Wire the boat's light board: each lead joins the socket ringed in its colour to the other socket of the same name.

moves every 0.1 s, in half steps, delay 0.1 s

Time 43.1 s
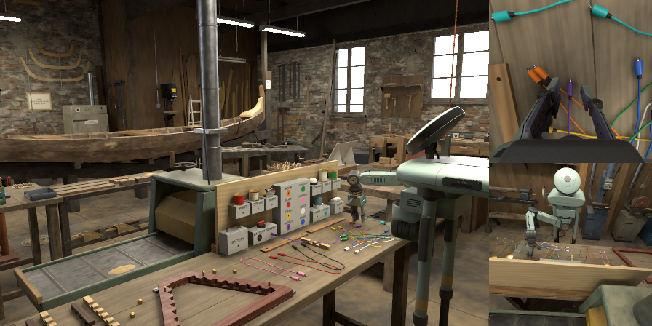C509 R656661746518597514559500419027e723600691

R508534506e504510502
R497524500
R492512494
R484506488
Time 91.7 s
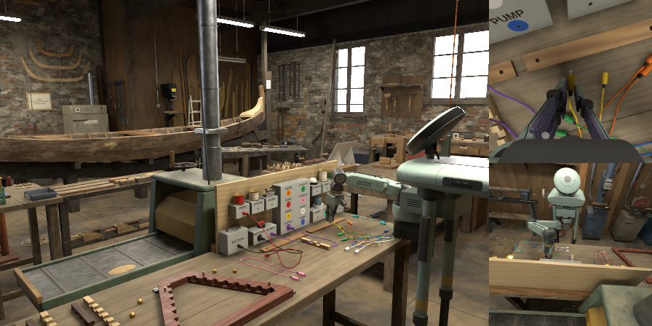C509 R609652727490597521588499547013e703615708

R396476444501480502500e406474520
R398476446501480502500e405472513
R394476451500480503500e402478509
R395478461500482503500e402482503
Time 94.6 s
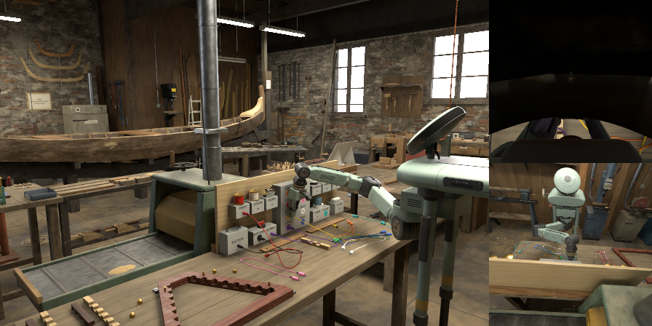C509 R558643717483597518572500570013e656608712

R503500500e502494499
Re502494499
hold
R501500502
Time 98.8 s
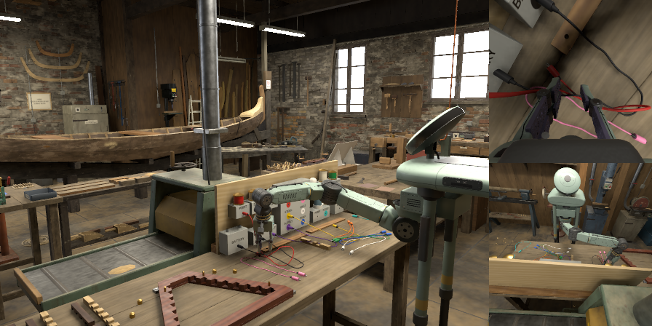C509 R518657644505597523597500477039e595603670

hold
hold
hold
hold
R497502505500492500500
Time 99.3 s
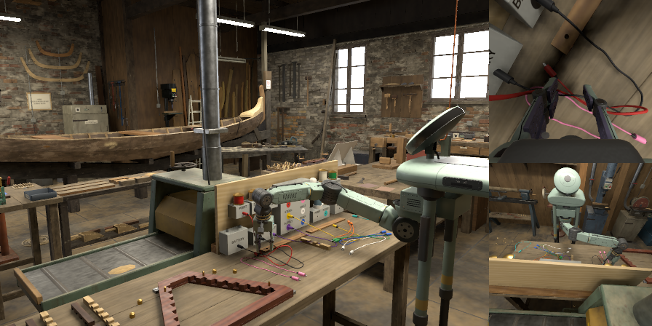C509 R518657644505597523597500478045e595603670

R491502511500482500500
R481502521500466500500
R475500527500450500500e508500512
R474500528500438500500e512498516
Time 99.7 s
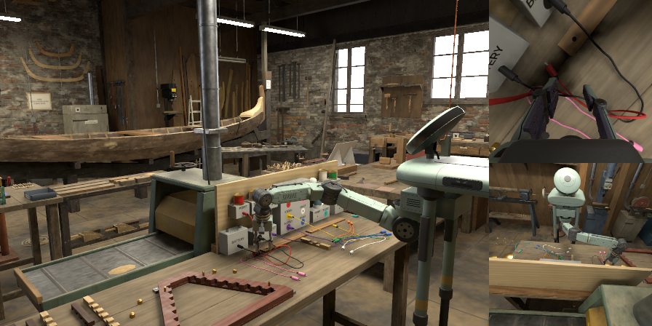C509 R516657646502597523600500490045e596603671

R477500522500434500500e514500519
R485500516498446501500
R491500508498460501500
R497500503500478500500
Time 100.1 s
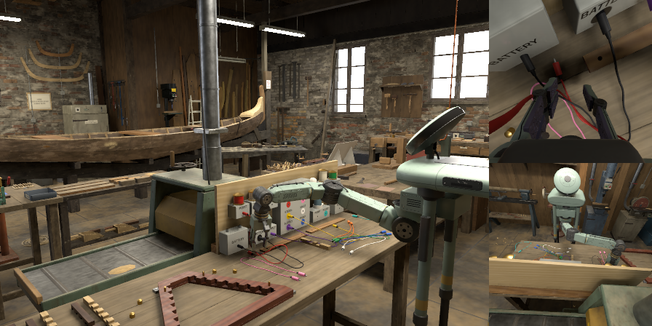C509 R511657651492597521594500533045e598604675

hold
R500502500500498500500
hold
R500500500
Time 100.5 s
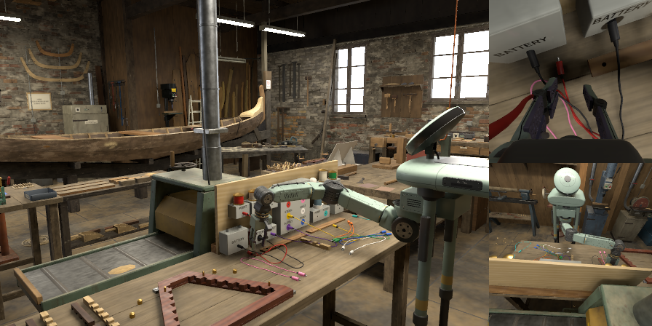C509 R511657651490597520590500543045e599604676

hold
hold
R508492501500498500500
R515482503500494500500
R528468505499490498500
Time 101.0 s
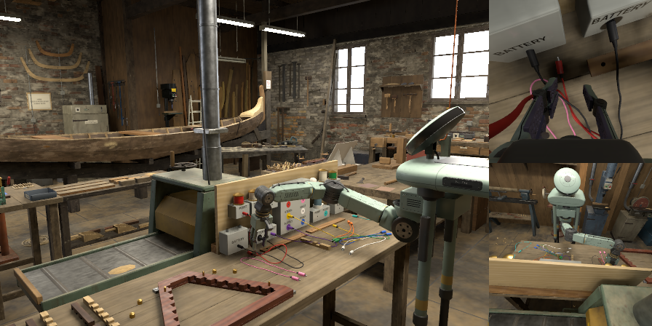C509 R512656651490597520590500544045e600604677

R536456505497484497500
R544450502496476495500e538472528
R546454495493466495500e538474528
R544462483492450494500e531486526
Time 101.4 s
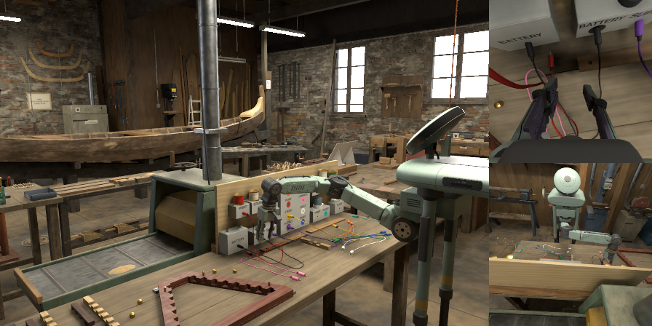C509 R521646652488598515580500559045e608598683

R540472473491438489500e521500521
R537482463491430487500e508508512
R533488461491430484500e498512504
R530488461494430484500e492510497
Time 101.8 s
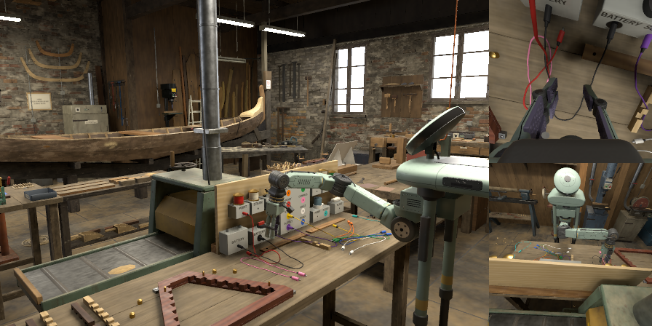C509 R529641645492600504543499590045e611599687

R526488466495436485500
R520492475496452490500
R512496487499472493500
R506498492499486496500
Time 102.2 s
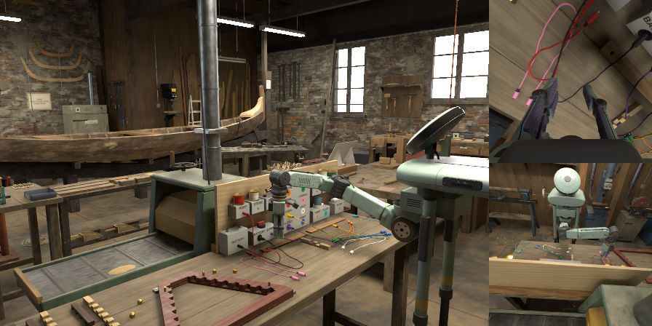C509 R533640640499600500509500600045e609600685

hold
hold
hold
hold
R491502492500514500495
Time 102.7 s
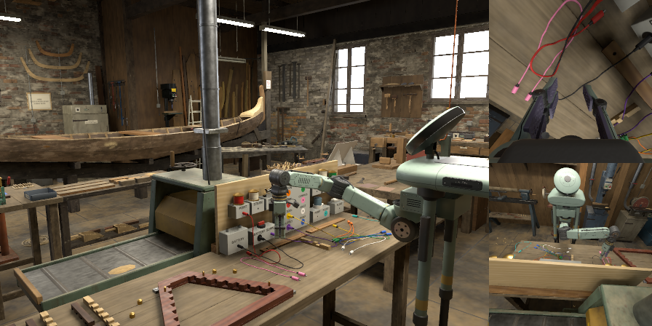C509 R534639639500600500506500600045e608601685

R479504481500528500500
R461506467500548500500e470492462
R451508458500566500500e463486448
R445508452500574500500
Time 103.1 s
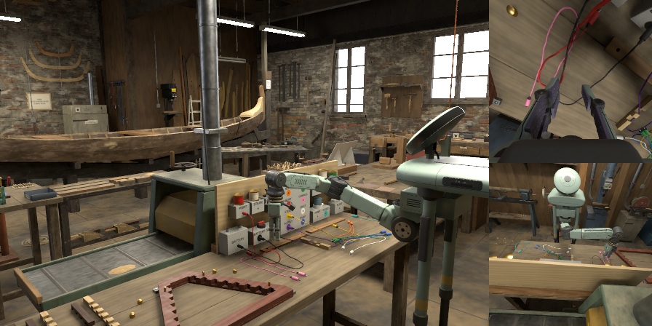C509 R526641633500600500539500592040e602599678

R448510452501572502500
R460514466501554502500
R477518480501532502500
R491532492
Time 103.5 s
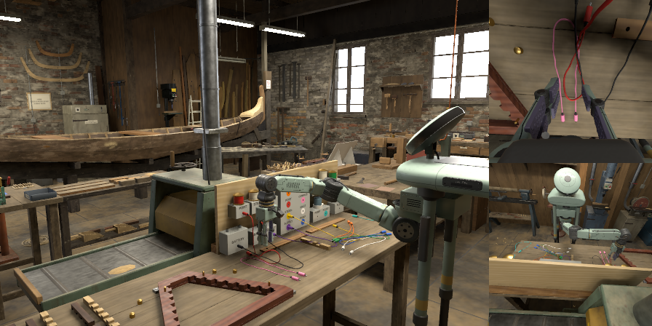C509 R518643626500600500570499571040e596600669

R497546497498504501500
R500554500e500520516
R500552500e499516511
R500540500500500500500
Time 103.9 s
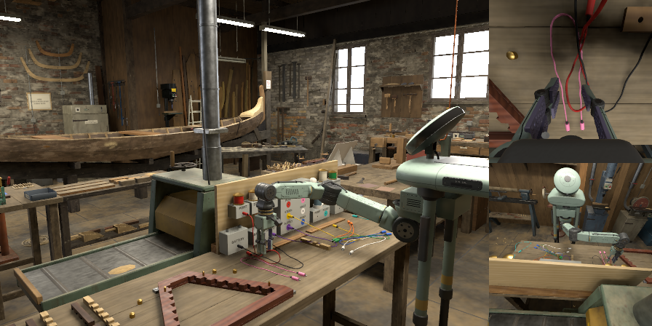C509 R518652625500600500573500568040e595603670

R500528500
R500512500
R501504502500500500460
hold
